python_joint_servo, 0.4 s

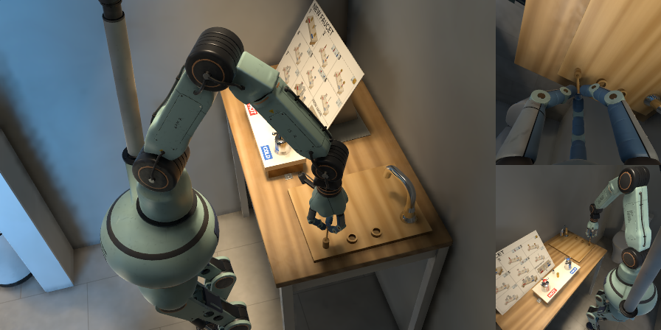R joints 31 17 119 6 38 -30, 347 -214 118, 0 0 -100, 100 -9 0, 8, tips 0 -11 146, 10 6 146, -12 7 146. Torso joints 292. Base. Camera 14 -988 1323, 12 65 -75, 96 -28 -9
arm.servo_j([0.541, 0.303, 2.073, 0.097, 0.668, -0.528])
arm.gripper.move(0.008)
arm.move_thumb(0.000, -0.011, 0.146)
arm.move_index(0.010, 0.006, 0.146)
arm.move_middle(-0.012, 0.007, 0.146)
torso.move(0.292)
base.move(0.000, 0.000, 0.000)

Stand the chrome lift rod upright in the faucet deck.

arm.servo_j([0.511, 0.200, 2.057, 0.080, 0.784, -0.531])
arm.gripper.move(0.000)
arm.move_thumb(0.000, -0.002, 0.142)
arm.move_index(-0.004, -0.002, 0.139)
arm.move_middle(0.002, -0.001, 0.139)
